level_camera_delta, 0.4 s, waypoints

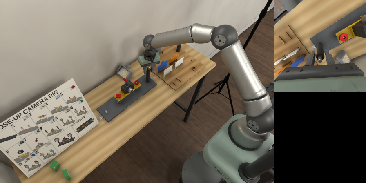R 74 950 823, 1 100 0, -96 1 -28, 33. Base. Camera 1060, 1 82 58, 100 -1 0

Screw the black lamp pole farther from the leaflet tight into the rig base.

R500500500499456500478 B500500500
